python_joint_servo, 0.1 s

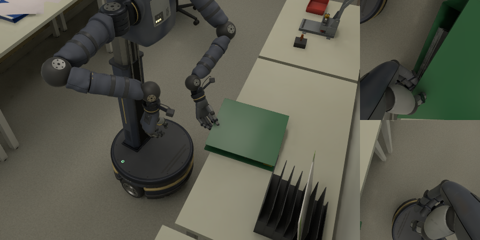R joints 91 86 -118 127 -107 68 -33, 354 -331 961, 13 60 -79, -17 -77 -62, 13, tips 15 33 124, 21 61 126, 4 61 126, -13 62 122, -27 63 109. L joints 46 11 -107 89 2 -66 -89, 458 -54 804, 92 -31 -25, 23 -10 97, 0, tips 16 -47 122, 21 -58 125, 4 -61 124, -12 -63 121, -27 -58 109. Torso joints 806. Base. Camera 908 -1050 1990, -38 57 -73, 84 55 0
right.servo_j([1.580, 1.494, -2.055, 2.219, -1.864, 1.180, -0.577])
right.gripper.move(0.013)
right.move_thumb(0.015, 0.033, 0.124)
right.move_index(0.021, 0.061, 0.126)
right.move_middle(0.004, 0.061, 0.126)
right.move_ring(-0.013, 0.062, 0.122)
right.move_little(-0.027, 0.063, 0.109)
left.servo_j([0.804, 0.187, -1.868, 1.550, 0.037, -1.147, -1.556])
left.gripper.move(0.000)
left.move_thumb(0.016, -0.047, 0.122)
left.move_index(0.021, -0.058, 0.125)
left.move_middle(0.004, -0.061, 0.124)
left.move_ring(-0.012, -0.063, 0.121)
left.move_little(-0.027, -0.058, 0.109)
torso.move(0.806)
base.move(0.000, 0.000, 0.000)

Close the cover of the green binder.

right.move_index(0.021, 0.060, 0.125)
right.move_ring(-0.013, 0.061, 0.122)
right.move_little(-0.028, 0.063, 0.109)
left.servo_j([0.802, 0.167, -1.857, 1.527, 0.044, -1.140, -1.553])
left.move_thumb(0.020, -0.074, 0.105)
left.move_index(0.020, -0.040, 0.117)
left.move_middle(0.004, -0.053, 0.120)
left.move_ring(-0.012, -0.061, 0.120)
left.move_little(-0.028, -0.058, 0.109)
